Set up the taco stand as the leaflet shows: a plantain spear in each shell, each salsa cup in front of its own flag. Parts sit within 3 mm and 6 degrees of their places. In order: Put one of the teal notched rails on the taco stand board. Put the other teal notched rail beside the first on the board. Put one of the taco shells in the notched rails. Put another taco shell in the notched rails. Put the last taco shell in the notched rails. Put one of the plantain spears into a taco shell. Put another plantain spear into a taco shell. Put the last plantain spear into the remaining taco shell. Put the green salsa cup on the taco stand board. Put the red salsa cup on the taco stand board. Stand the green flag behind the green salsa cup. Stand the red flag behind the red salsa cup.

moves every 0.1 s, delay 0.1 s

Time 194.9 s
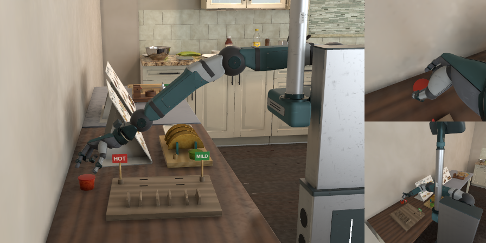C514 R420629613460574446420500559045t515505624i515588626m506543574e539545634

R500518500
R500515500
R501511500
R501506500
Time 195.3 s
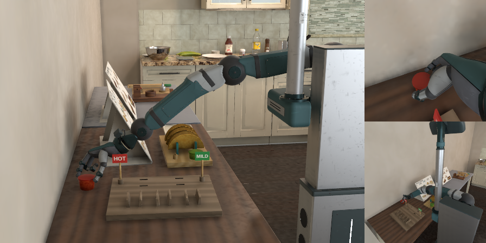C514 R420636613460574446419500559045t515505624i515588626m506543574e540552634

hold
hold
Rt500505500i500496500
hold
Rt500505500i500496500
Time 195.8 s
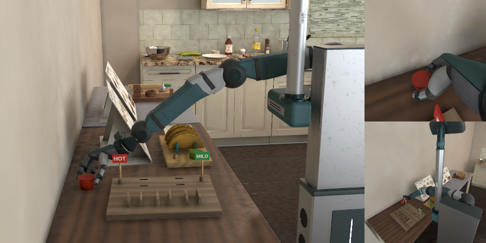C514 R420638613460574446419500559043t515507624i515586626m506543574e540554633

Rt500504500i500495500
Rt500504500
Rt500504500i500495500
Rt500503500i500495500
Rt500503500i500495500
Rt500499500i500499500
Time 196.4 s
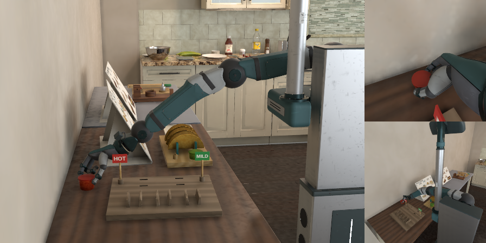C514 R420638613460574446419500559033t515513624i515579626m506543574e540554634

Rt500504500i500496500
Rt501506499i501494499m500500497
hold
Rt501508499i501493499m500500497
Rt500508500m500500497
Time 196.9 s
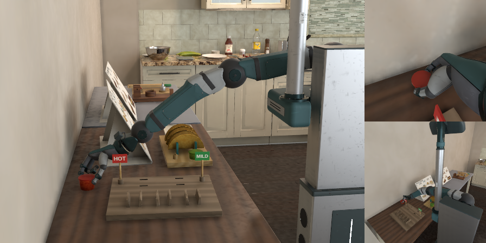C514 R420638613460574446419500559031t515514624i515577625m506543571e540554633

Rm500500497
R500499500m500500497
R500492501
R502485503m500500497
R508478513500502500500
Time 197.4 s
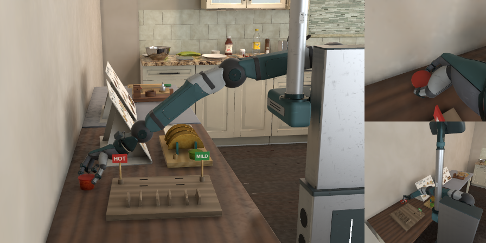C514 R420637613460574446419500559031t515514625i515578625m506543568e540553634

R517475523500503500500
R527475530500504500500t501507499m500501499
R535478533500504499500
R540480532500504499500
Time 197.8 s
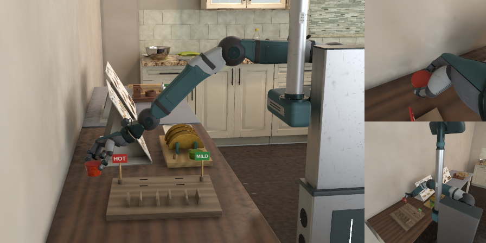C514 R426627622458574448422500563031t515515625i515578625m506543565e540533637

R542482530500504499500
R544484528500504500500
R545485527500505500500
R546486527500505499500
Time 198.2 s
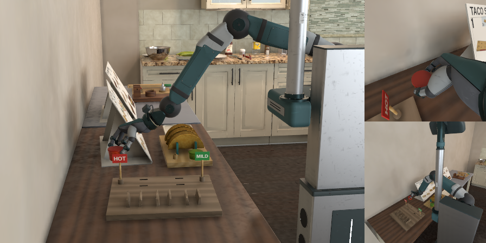C514 R444619635454574451426500568031t515515624i515578625m506544565e545513643

R547486526500505499500
R547487525500505499500
R547488523500505499500
R548488523500505500500
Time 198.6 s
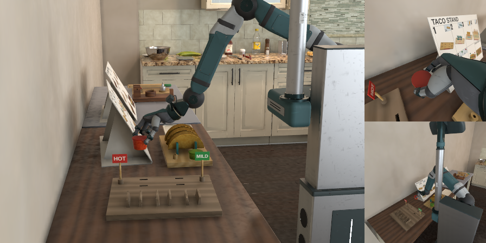C514 R464613647451574454432500573031t515515624i515578625m506544565e552498648

R549488522500506500500
R549489521500506499500
R549490521500506499500
R549490520500506500500
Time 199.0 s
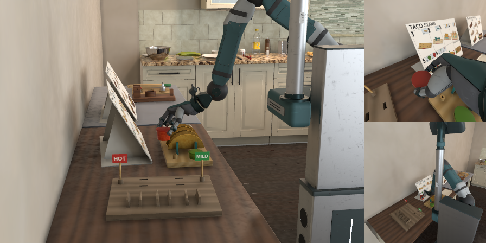C514 R485608657447574458438500579031t515515624i515578625m506544565e561488653

R548490519500506500500
R542492516500506500500
R534494512500505500500
R524497508500504499500
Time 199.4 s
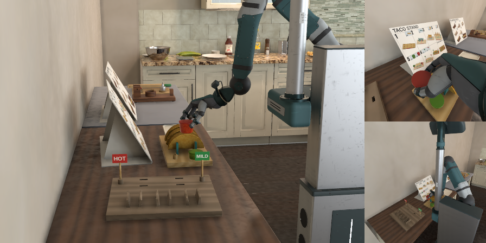C514 R505604665444574463446500584031t515515624i515578625m506544565e569481657

R515498505
R507499503500501500500
hold
hold
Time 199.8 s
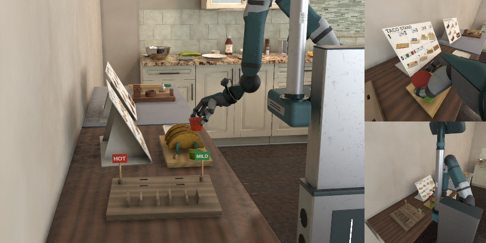C514 R512603667443574466449500586031t515515624i515578625m506544565e572479658

hold
hold
R500499500
hold
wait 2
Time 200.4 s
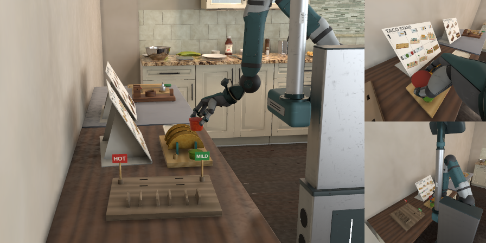C514 R512603667443574466449500586031t515515624i515578625m506544565e572479658

B503500500
B511500500
B522500500
B533500500
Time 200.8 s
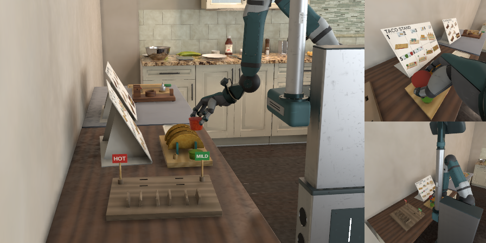C514 R511602670443574466449500586031t515515624i515578625m506544565e572479660

B544500500
B553500500
B559500500
B563500499
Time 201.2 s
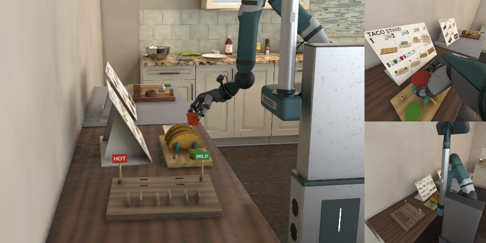C514 R509603690443574466449500586031t515515624i515578625m506544565e569479678

B566500499
B566500500
B563500500
B559500500
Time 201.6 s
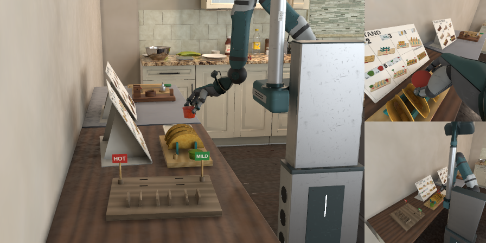C514 R505603719443574466449500586031t515515624i515578625m506544565e566479705

B553500500
B544500500
B534500500
B523500500
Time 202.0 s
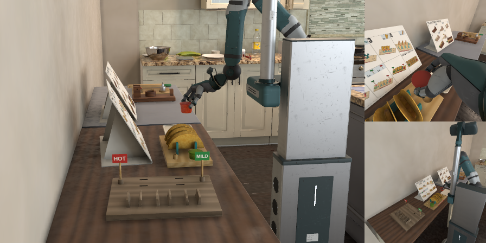C514 R503603740443574465449501586031t515515624i515578625m506544565e563479728

B512500500
hold
hold
hold
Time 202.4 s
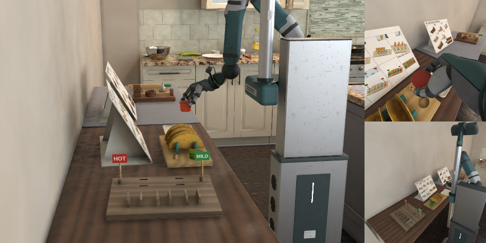C514 R502603744443574466449500586031t515515624i515578625m506544565e562479735

hold
R500505501
R500513499
R500524499
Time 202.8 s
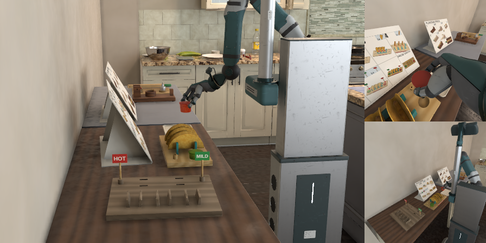C514 R502604744442574466449500586031t515515624i515578625m506544565e561479735

R501533499499501501500
R501537500
R501538499
R501533499
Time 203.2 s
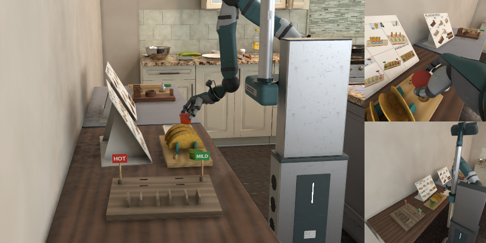C514 R502618744442573465449501586031t515515624i515578625m506544565e550492738

R501526500499501500500
R501517500
R501510500
R501505500
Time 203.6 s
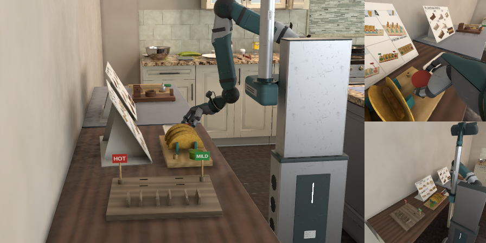C514 R502629743442573465450502587031t515515624i515578625m506544565e543504740

hold
hold
hold
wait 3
R500503501500500501500
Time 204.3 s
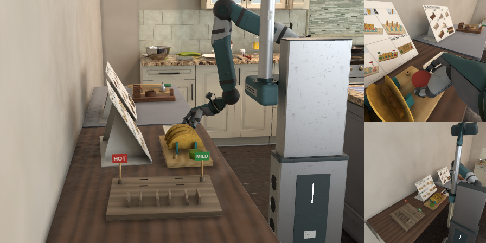C514 R502629743442573465450502587031t515515624i515578625m506544565e542505741

R500507501
R500510501500500501500
R500510500
R501509500
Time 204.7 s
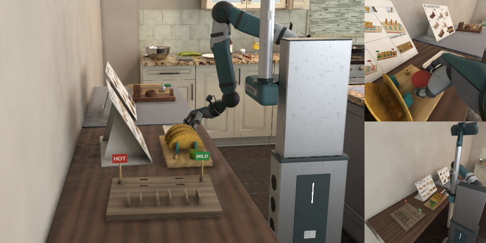C514 R502633744441572465450501587031t515515624i515578625m506544565e540508741

R500507500
hold
hold
R501500500
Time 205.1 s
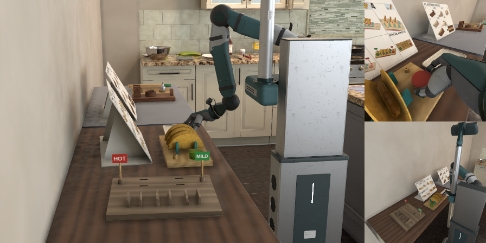C514 R502635744440572465450501587031t515515624i515578625m506544565e539512742

hold
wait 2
Rt500503500i500496500
Rt500499500i500499500
Rt500498500i500502500
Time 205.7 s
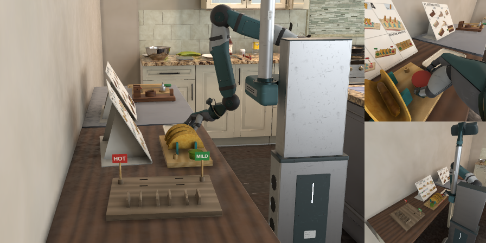C514 R502635744440572465450501587032t515514624i515578625m506544565e539512742

Rt500496500i500504500
Rt500492500i500509500m500500502
Ri500508500m500499505
Rt500495500i500505500m500500506
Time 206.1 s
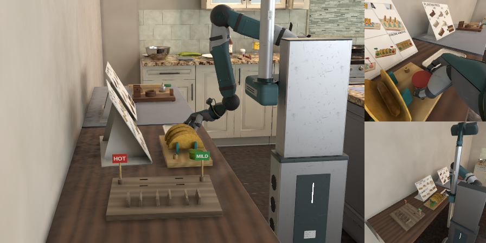C514 R502635744440572465450501587040t515509624i515585626m506544566e539512742

Rm500500506
Rm500500505
hold
hold
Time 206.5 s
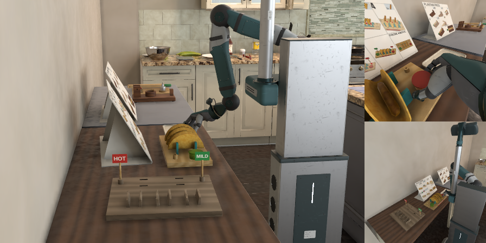C514 R502635744440572465450501587045t515506624i515588626m506544573e539512742

R500493500
R500485500t500506500i500495500
R500476500t500512500i500489500
R499468499502498499500i500489500
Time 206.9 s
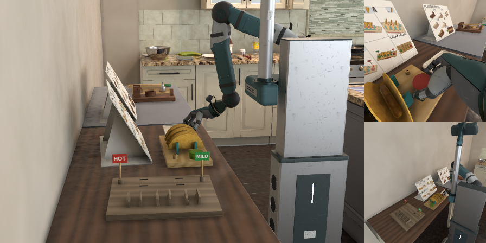C514 R502631744440572465450501587041t515508624i515585626m506543574e540509741

R496461497505495498500t500510500i500488500
R493459495507493497500t500509500i500488500
R491465493509491496500t500509500i500488500
R488474491510489495500t500509500i500494500
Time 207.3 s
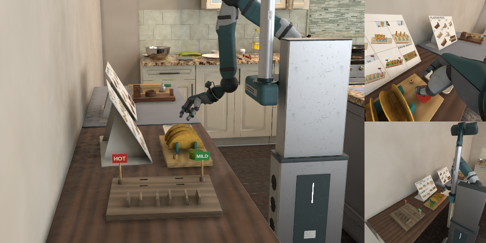C514 R500615743446577467444496582021t515521624i515570626m506543574e550492737

R486483489511488495500t500500499i500497499
R486489489511488495500t501504499i501493498m500500498
R486492489511488496500t500500499i500498500m500500501
R486494489511487496500t500505499i500496499m500500499
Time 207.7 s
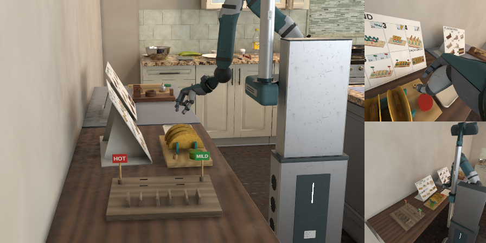C514 R495608739457586471429488569012t515526624i516563625m506543573e557483732

R486497489511488496500t500505499i500496499m500500497
R486498489510488496500
R486498489511488496500m500500497
R487499489511487497500t500499502i499505502m500500503
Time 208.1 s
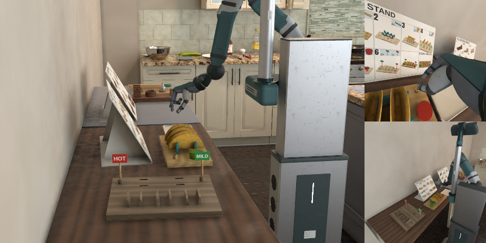C514 R489607734467592479417483553005t515531623i516559624m506543571e558481729

R487500489511488497500t500498501i500503501
R488500490510488497500t500498501i499505501m500500504
R490500491508490497500
R492500493506492498500
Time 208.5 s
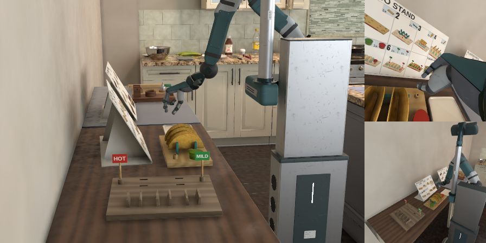C514 R484608731475596488408480533008t515530624i515563625m506543574e557481726

R494500495504494499500
R497500496503496500500
R499500498
hold
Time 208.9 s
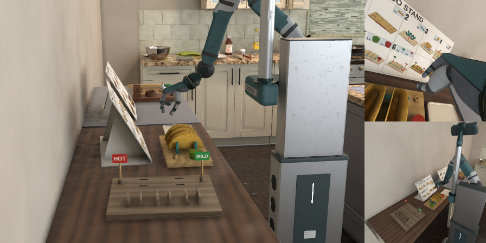C514 R482608729477597493405479525009t515529624i515564625m506543574e557482725

hold
hold
B504500507
B510500518
B516500532
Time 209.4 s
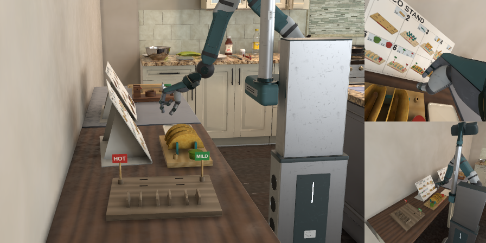C514 R482608728477597492405479524009t515529624i515564625m506543574e556482725

R500501500 B522501544
B528501555
R500500499 B533502562
B536502569
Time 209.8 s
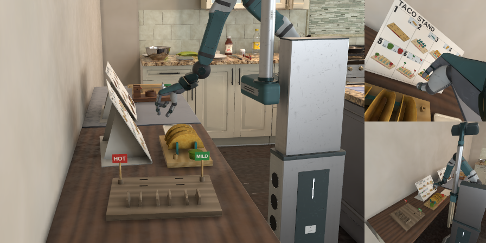C514 R478608719478597489403479510009t515529624i515564625m506543574e552482726

B538503574
B539503576
R500500499 B539503575
B538503572
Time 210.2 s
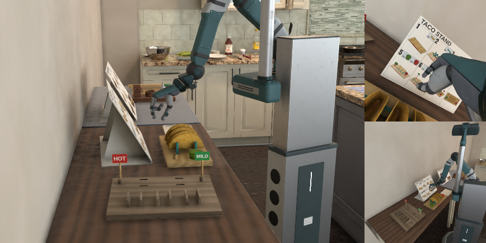C514 R474608703481597484403479488009t515529624i515564625m506543574e545482727

B536502568
B532502560
R500500500 B527502553
B522501543
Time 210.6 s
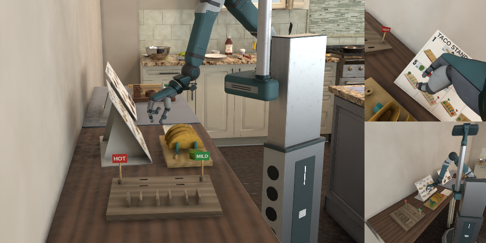C514 R473608690485597481407479469009t515529624i515564625m506543574e538482727

B516501529
R500500501 B509501517
B503500509
R501499500 B500500514
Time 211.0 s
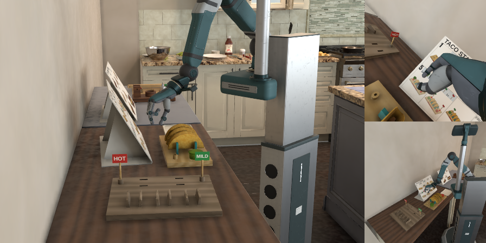C514 R473608685486597480410479462009t515529624i515564625m506543574e535482727

B500500529
B500500546
R500500499 B500500558
B500500566
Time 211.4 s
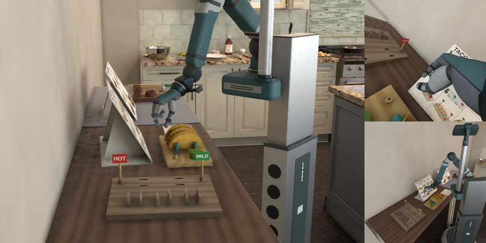C514 R480608673488597479414479453009t515529624i515564625m506543574e536482722

R501500499 B500500569
B500500566
B500501559
B500501547
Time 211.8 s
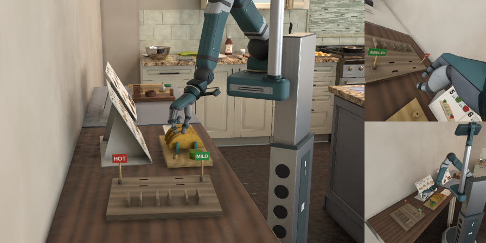C514 R497608651493597477425479437009t515529624i515564625m506543574e542482711

R500500501 B500501533
B500501515
R499500502
hold
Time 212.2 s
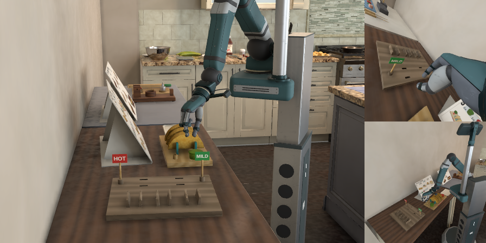C514 R505608644495597476431479431009t515529624i515564625m506543574e546482706

hold
hold
R501499498501498501500 B500500500
R502499495502496502500
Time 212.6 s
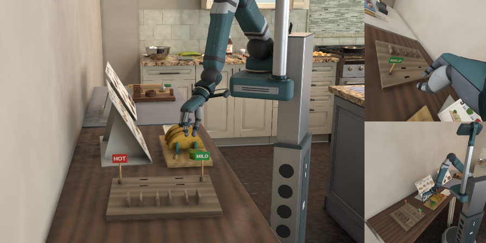C514 R505608644495597476430479431009t515529624i515564625m506543574e546482706

R504498490504493504500
R506497486506489506500
R508497483507487507500
R508497483507487507500
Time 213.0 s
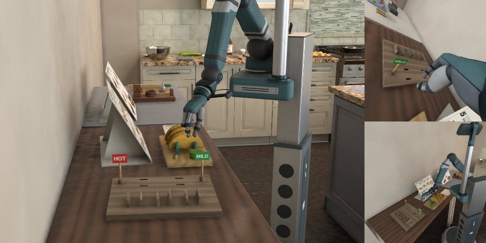C514 R507607639490598483441480421009t515529624i515564625m506543574e547482705

R508497483507487508500
R509497482507486508500
R509497482507486508500
R509497482506487508500
